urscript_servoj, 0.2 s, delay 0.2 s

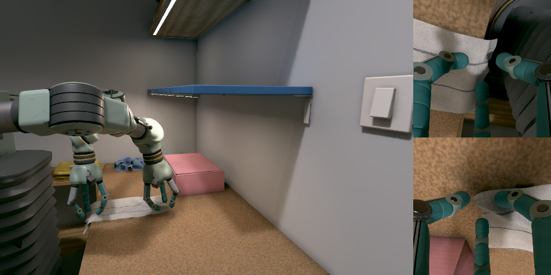R joints 99 15 -113 86 -109 72 86, 580 -37 32, 19 9 -98, -81 58 -11, 34, tips 0 -25 147, 21 12 147, -22 12 146. L joints 97 9 -106 119 -118 85 -45, 353 -32 28, 2 -5 -100, -65 -76 3, 38, tips 0 27 147, 23 -13 147, -23 -13 146. Torso joints 264. Base. Camera 529 -835 385, 23 96 -17, 97 -23 1
servoj([1.7263, 0.2702, -1.9703, 1.4932, -1.9029, 1.2638, 1.4945]) # right
rq_move(195) # right
set_thumb([0.000, -0.025, 0.147]) # right
set_index([0.021, 0.012, 0.147]) # right
set_middle([-0.022, 0.012, 0.146]) # right
servoj([1.6849, 0.1501, -1.8434, 2.0748, -2.0674, 1.4848, -0.7802]) # left
rq_move(188) # left
set_thumb([0.000, 0.027, 0.147]) # left
set_index([0.023, -0.013, 0.147]) # left
set_middle([-0.023, -0.013, 0.146]) # left
set_torso([0.264])
set_base([0.000, 0.000, 0.0000])

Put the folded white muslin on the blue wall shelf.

servoj([1.8018, 0.3185, -1.9468, 1.5906, -1.8839, 1.3083, 1.5110]) # right
rq_move(171) # right
set_thumb([0.000, -0.032, 0.147]) # right
set_index([0.028, 0.015, 0.147]) # right
set_middle([-0.028, 0.016, 0.146]) # right
servoj([1.7558, 0.1539, -1.7801, 2.0852, -1.9851, 1.5247, -0.8069]) # left
rq_move(169) # left
set_thumb([0.000, 0.032, 0.147]) # left
set_index([0.028, -0.016, 0.147]) # left
set_middle([-0.028, -0.016, 0.147]) # left
set_base([0.000, 0.000, 0.0003])
